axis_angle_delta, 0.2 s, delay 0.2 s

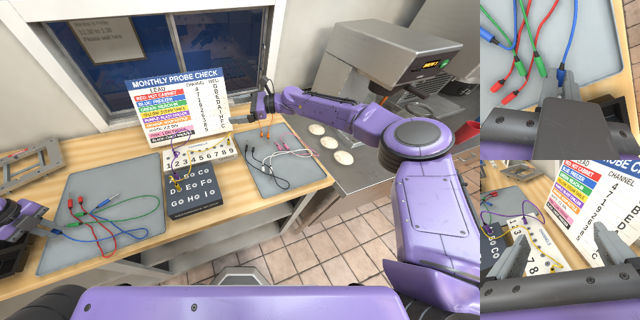R 669 20 221, 19 93 -31, 97 -14 19, 94. L 271 582 58, -2 -10 -99, -96 27 0, 12. Base. Head 0 52. Camera 126 0 595, 62 0 -78, 0 -100 0

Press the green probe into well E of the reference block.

right position: 0.0 0.0 0.0
left position: -3.8 -0.3 -3.2; rotation: 0.00 0.00 1.00 27.7; gripper: 0.0
base: 0.0 0.0 0.0
head: 0.0 -0.1
